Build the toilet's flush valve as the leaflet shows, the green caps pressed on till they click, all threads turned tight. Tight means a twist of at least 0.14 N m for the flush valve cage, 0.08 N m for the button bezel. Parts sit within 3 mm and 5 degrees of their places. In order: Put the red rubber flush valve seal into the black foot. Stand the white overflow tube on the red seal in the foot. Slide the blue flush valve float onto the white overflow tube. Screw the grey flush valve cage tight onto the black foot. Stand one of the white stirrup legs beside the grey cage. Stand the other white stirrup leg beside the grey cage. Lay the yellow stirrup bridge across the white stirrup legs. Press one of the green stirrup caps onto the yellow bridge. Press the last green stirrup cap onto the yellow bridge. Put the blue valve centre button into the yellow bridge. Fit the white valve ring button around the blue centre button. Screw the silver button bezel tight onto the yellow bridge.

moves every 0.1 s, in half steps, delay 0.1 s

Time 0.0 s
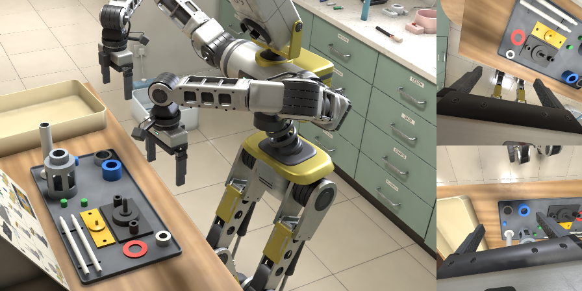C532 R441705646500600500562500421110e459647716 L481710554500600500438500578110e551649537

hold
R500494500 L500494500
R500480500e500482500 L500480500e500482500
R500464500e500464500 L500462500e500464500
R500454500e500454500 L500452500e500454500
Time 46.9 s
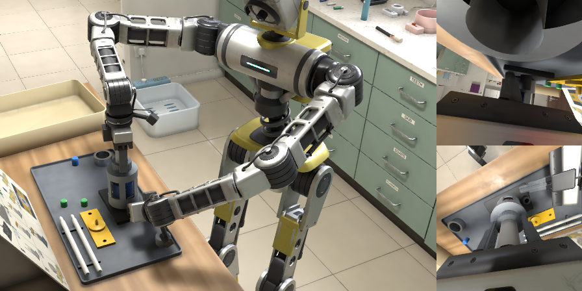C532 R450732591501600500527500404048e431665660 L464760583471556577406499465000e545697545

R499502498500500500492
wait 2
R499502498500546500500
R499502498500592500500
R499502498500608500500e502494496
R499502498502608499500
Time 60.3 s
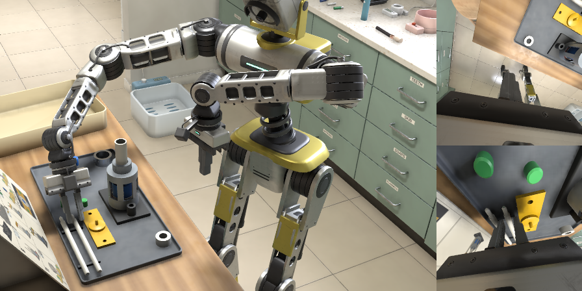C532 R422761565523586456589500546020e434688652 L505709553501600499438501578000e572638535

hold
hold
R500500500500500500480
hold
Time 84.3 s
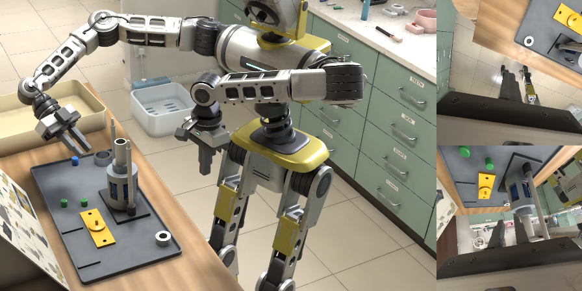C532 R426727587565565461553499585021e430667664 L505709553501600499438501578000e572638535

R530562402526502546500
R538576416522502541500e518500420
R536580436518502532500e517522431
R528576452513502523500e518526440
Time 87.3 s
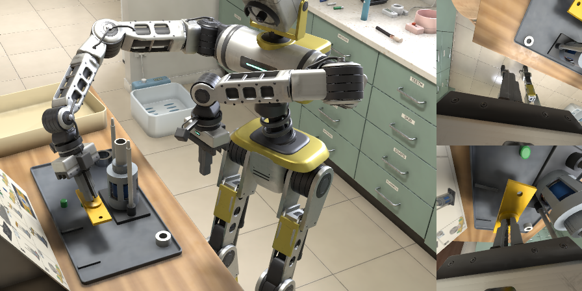C532 R433735566535591477554500584007e436661643 L505709553501600499438501578000e572638535

R487388516
R492390522
R501392530
R517396538e506442546
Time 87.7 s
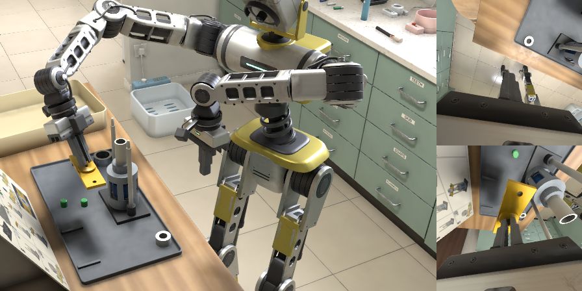C532 R432710571535591477554500584007e436649651 L505709553501600499438501578000e572638535

R532404546
R547426560e500468571
R558450567e495490578
R557478562
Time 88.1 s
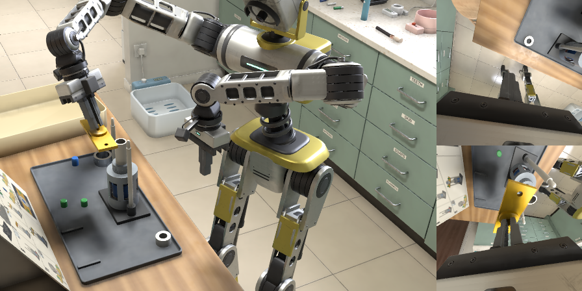C532 R441694583535591477554500584007e436642666 L505709553501600499438501578000e572638535

R548498551
R533512535
R518518519
R506514508
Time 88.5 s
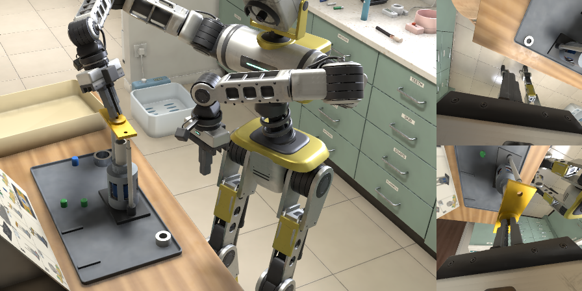C532 R449695591535591477554500584007e436643675 L505709553501600499438501578000e572638535

R501504502
hold
hold
R502506499
R503512500
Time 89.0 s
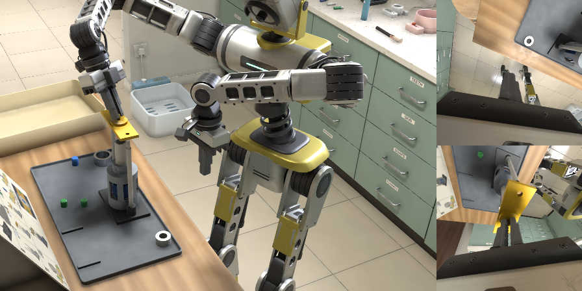C532 R449696591535591477554500584007e436643676 L505709553501600499438501578000e572638535

R503516500
R503518500
R500518500
R500518500500502500500
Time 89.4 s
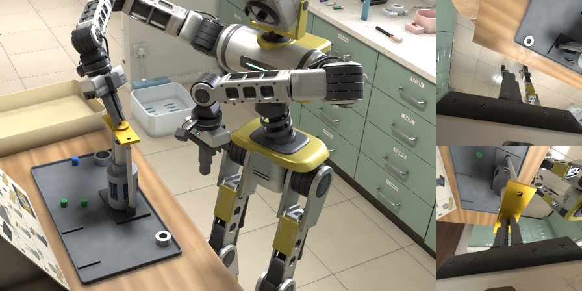C532 R450700591535591477554500584007e435644676 L505709553501600499438501578000e572638535

R500520500
R500518500
R500510500
hold
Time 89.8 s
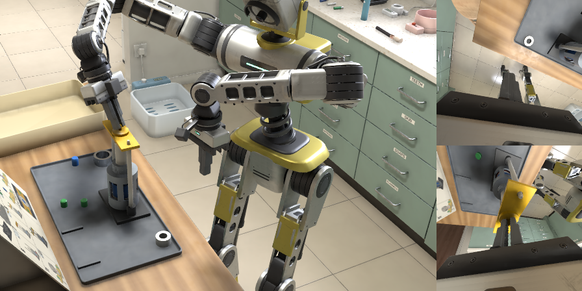C532 R450703591535591477554500584007e435646676 L505709553501600499438501578000e572638535

hold
R500500500500500500515
hold
hold
hold
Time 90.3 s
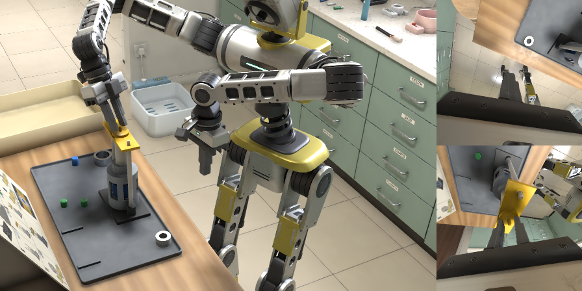C532 R450703591535591477554500584022e435646676 L505709553501600499438501578000e572638535

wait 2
R500482500
R497464500500498500500
R485464497501492504500
R467476493502484509500
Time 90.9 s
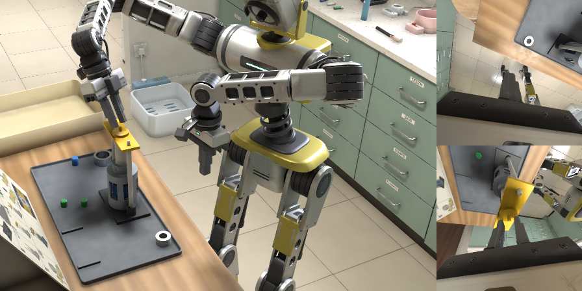C532 R449699591535591478553500585022e435644675 L505709553501600499438501578000e572638535

R440492486501476512500
R421510484500470513500
R412538485501468514500
R413566490502468516509e495522448
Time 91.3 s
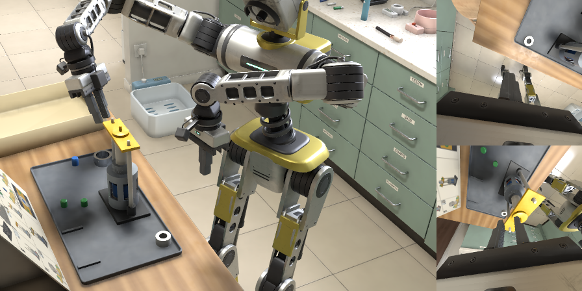C532 R435698589530594485536504593022e435645666 L505709553501600499438501578000e572638535

R424590494502468516500e494530454
R436604497501466517500e491542463
R447612501499462518500e492542468
R454614503499456521500e495540471
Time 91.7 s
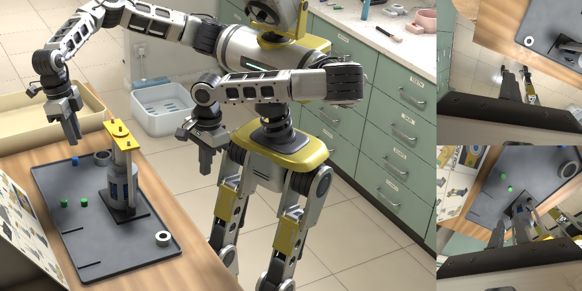C532 R419718587522597493510505599031e433653656 L505709553501600499438501578000e572638535

R458616502501446527500e495550471
R464614500502440529500e496558475
R476602499501452524500
R486588498500470516500
